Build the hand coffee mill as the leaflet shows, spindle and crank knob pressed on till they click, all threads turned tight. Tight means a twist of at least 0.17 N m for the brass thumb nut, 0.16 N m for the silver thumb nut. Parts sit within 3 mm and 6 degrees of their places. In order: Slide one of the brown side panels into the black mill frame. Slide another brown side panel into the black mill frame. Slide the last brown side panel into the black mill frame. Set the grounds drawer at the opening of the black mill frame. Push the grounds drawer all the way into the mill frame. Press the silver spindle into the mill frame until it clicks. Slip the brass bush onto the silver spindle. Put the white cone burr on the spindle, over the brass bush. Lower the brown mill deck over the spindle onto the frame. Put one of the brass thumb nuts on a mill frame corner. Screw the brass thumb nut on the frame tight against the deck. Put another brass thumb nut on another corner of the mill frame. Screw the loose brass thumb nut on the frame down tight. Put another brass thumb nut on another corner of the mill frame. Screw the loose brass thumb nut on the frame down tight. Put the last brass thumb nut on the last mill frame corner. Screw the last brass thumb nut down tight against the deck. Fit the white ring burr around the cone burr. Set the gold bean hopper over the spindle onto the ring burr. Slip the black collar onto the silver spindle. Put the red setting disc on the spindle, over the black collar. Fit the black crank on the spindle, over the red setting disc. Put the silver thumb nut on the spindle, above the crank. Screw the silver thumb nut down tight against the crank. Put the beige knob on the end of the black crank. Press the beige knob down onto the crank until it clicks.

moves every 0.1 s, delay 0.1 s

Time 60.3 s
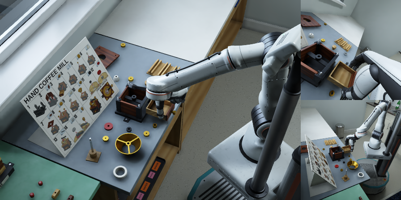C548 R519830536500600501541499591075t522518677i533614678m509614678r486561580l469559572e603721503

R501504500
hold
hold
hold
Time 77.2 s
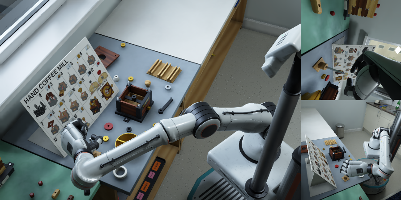C548 R447812488538543582409500542010t525544655i525589657m509562605r486557594l469555585e546767468

R500521500
R501516500
R501511500
R501508500
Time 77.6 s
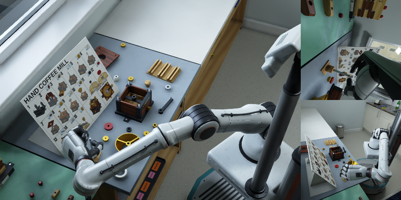C548 R446820488537542583409500541010t525544655i525589657m509562605r486557594l469555585e545769468

hold
R501500501
Rt499502500i500497500
Rt500505500i501495500
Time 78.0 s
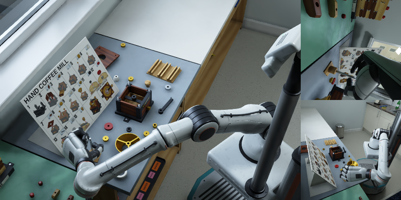C548 R446822488537542583409500541010t525544655i525589657m509562605r486557594l469555585e545769468

Ri501495500
Ri501494500
Rt499502500i500495500
Rt499503500i500494500
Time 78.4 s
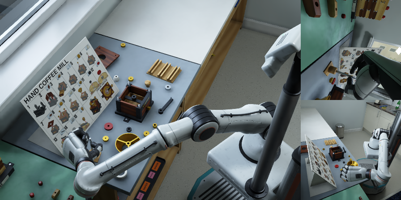C548 R446822488537542583409500541002t525549655i526583657m509562605r486557594l469555585e545769468

Rt500503500i501494500
Rt501504500i501494500
Rt500504499i500495499
Rt500504499
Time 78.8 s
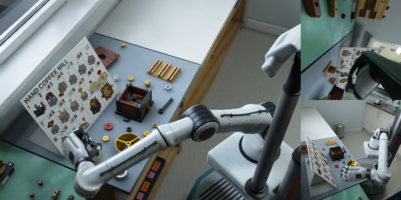C548 R446822488537542583409500541000t525553655i527576657m509562605r486557594l469555585e545769468

Rt500500499i500498499
Rt501503498i501495497m500500498r500500498l501501498
Rt501505497i501493496m500499495r500500496l501501496
Rt501507497r500500496
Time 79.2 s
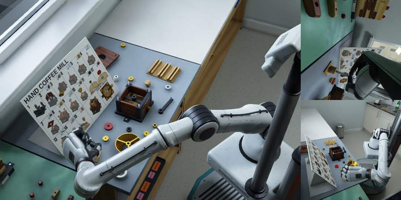C548 R446822488537542583409500541000t524553655i526575657m509562604r486557592l470556583e545769468

Ri502493496m500500495r500500496l501501496
Rm500500495r500500496l501501496
Ri501493496m500500496r500501496
Rm500500496r500501496l500501497
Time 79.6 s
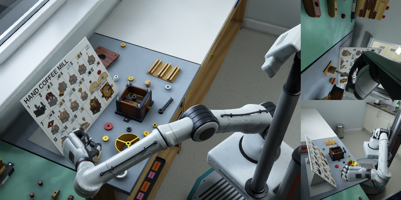C548 R446822488537542583409500541000t525553655i527575657m509561597r486557587l470557578e545769468

Rm500500496r500501496l500501497
Rm500500496r500501496l500501497
R501496500m500501496r499501497l500501497
R501491500
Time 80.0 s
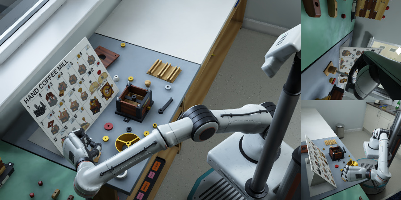C548 R446822488537542583409500541000t524553655i526575657m509561592r486559582l470558574e545769468

R501484500m500502498r499502498
R501478501
R501474501
R502472502
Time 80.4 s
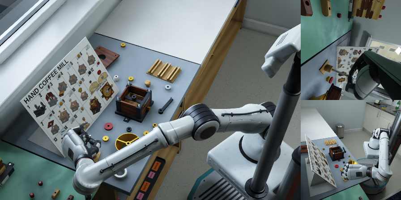C548 R446815488537542583409500541000t524553655i526575657m509564589r485560580l469559573e546767468

R507475510
R513480519
R520484531500501499500
R524485539
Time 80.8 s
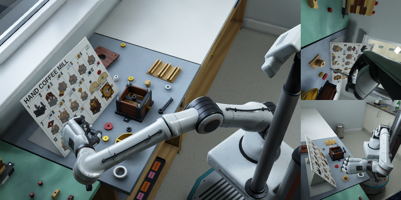C548 R450805493537542583409500541000t525553655i526575657m509564589r485560580l469559573e552755473

R527486543
R527486543
R528486543
R528486543500501499500
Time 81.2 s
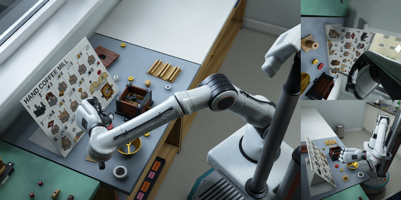C548 R461799513538542582409501541000t525553655i526575657m509564589r485560580l469559573e564739484

R527487544
R527490544
R528495544
R528501543500500499500
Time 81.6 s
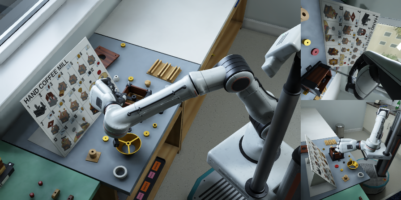C548 R473795532538542582409502542000t524553655i526575657m509564589r485560580l469559573e576730493

R526506541
R524510538500501499500
R518510528
R512508517
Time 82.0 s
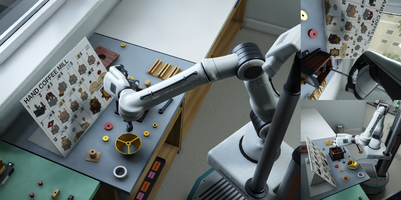C548 R484798550540542582409503542000t525553655i526575657m509564589r485560580l469559573e584726499

R506505507
R502504502
hold
R501500500
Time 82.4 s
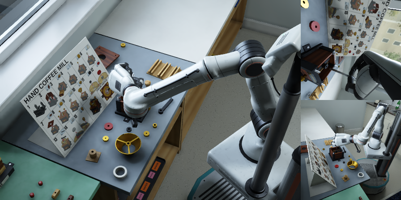C548 R485801553540541582409503542000t525553655i526575657m509564589r485560580l469559573e585726499

hold
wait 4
R501503499501499500500
R501507497503499501500
R500507497503499501500
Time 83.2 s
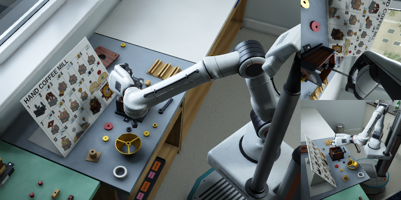C548 R485802553539541583409502542000t525553655i526575657m509564589r485560580l469559573e584726499

R500504498502499500500
hold
hold
hold
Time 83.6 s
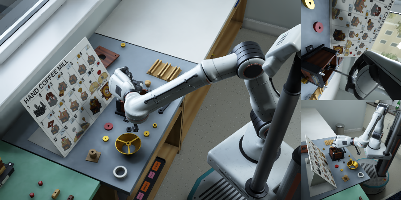C548 R485803552538538584409501541000t525553655i526575657m509564589r485560580l469559573e583726498

R501500500
hold
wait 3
R501502500
R501503500
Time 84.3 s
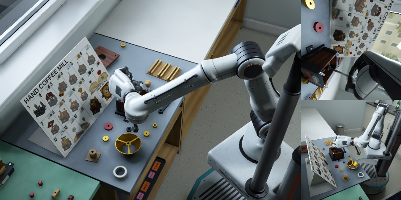C548 R485804552538538584409501541000t525553655i526575657m509564589r485560580l469559573e583726498

R501503500
R501502501
R501502501
R501502500
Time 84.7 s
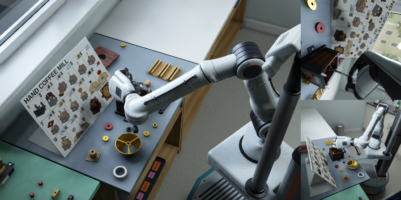C548 R485805552538538584409501541000t525553655i526575657m509564589r485560580l469559573e582727498

R501503500
R501504500
R501505500
R501503500
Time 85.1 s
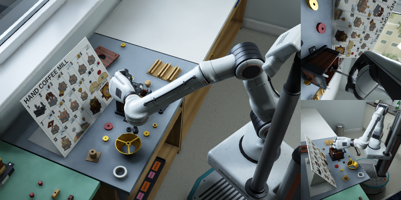C548 R485807552538538584409501541000t525553655i526575657m509564589r485560580l469559573e581727498

hold
hold
R501500500t501510495i502491495m500500501
R501501500t501517491i503484491m500500502r500500501l501500501
R501502500t503524486i505478485
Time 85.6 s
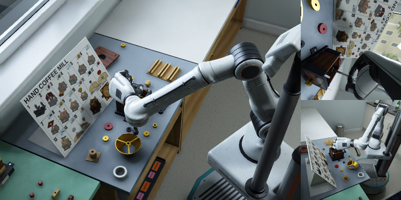C548 R485808552538538584409501541000t525553655i527575657m509564590r485560580l469559573e581727498

Rm499500500r500501500
R502502500t503525485i504477484m500500499r500501499l500500499
hold
R501503501m500500499
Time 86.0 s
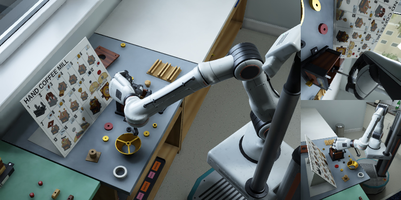C548 R485809552538538584409501541000t524553655i527575657m509564590r486561580l469559573e581727498

hold
R502504501
hold
R502505501
R502506501
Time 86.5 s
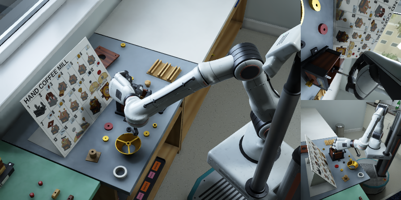C548 R485809552538539584409501541000t524553655i527575657m509564589r486561580l469559572e580727498

R502506500
hold
R501506499
R501507499
R501507500500500499500
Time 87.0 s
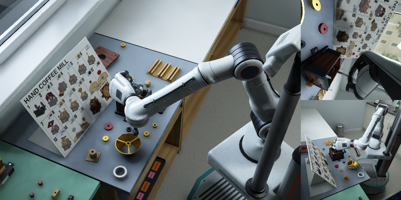C548 R485809552538539584409500541000t523554655i526575658m509564589r486561580l469559572e580727498

R501507500
hold
hold
R501502500
R501498500
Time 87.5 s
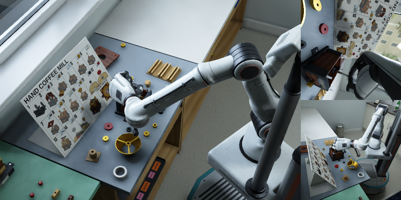C548 R485809552538538584409501541000t522554655i527575658m509564589r486561580l469559572e580727498

R501497500
hold
R501497500
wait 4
R501499500
R501500500t504519490i503481488r500500499
Rt501507497i501493496
